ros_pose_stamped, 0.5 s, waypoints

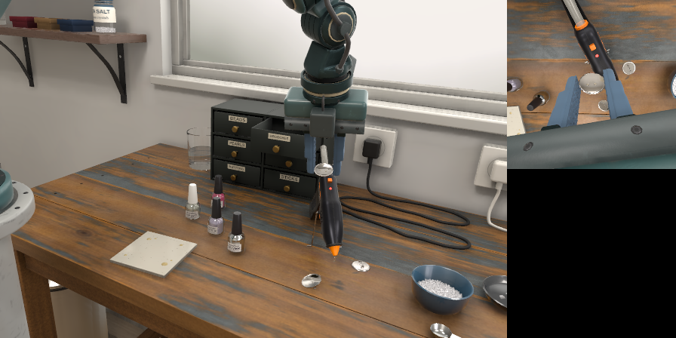R 382 -309 157, 30 3 -95, 23 -97 4, 28. Camera -197 -491 368, 83 44 -35, 48 -88 4
pose: {position: {x: 0.3816, y: -0.3094, z: 0.1575}, orientation: {x: 0.982, y: 0.116, z: 0.151, w: 0.005}}
gripper: {position: 0.0284}

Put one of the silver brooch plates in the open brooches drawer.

pose: {position: {x: 0.5160, y: -0.1702, z: 0.2071}, orientation: {x: 0.992, y: 0.047, z: 0.115, w: -0.005}}
gripper: {position: 0.0002}
